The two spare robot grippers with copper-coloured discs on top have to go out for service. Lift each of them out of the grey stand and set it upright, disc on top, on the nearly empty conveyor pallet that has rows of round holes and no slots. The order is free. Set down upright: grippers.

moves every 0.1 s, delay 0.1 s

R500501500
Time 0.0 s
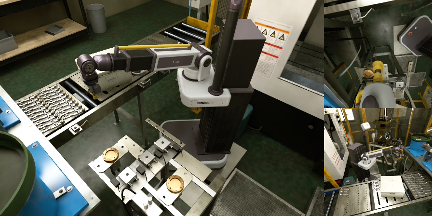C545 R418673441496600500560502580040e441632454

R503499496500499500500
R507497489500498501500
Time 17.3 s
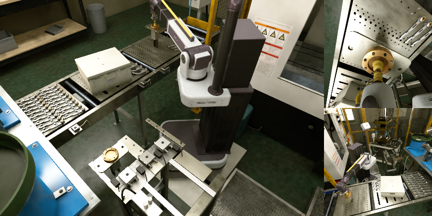C545 R485686678500600500600500498000e495643655

hold
R501501500500500500530
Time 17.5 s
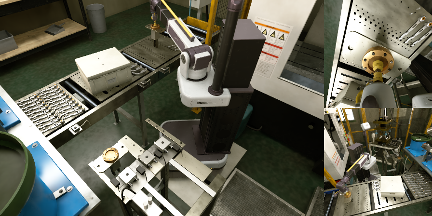C545 R485686678500600500600500498000e495643655

hold
hold
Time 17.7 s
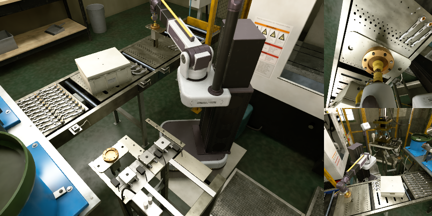C545 R485686678500600500600500498000e495643655

hold
R500500498
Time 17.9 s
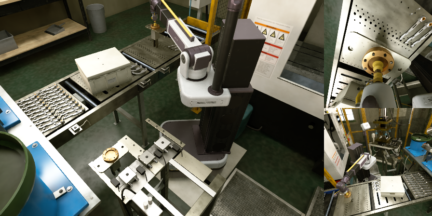C545 R485687679500600500600500498040e495643655

R502495496
R504490494
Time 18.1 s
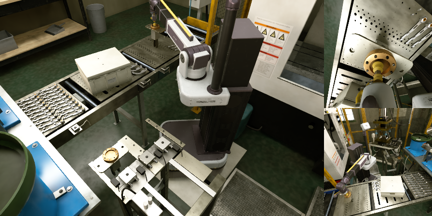C545 R484687680500600499600500498040e495643655

R506481492
R508472490
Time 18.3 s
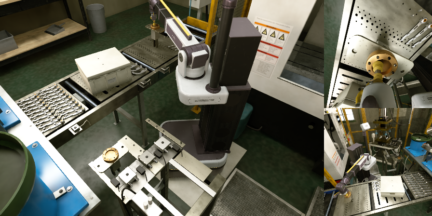C545 R483686681500600499600500498040e496641653

R508466490
R503470497
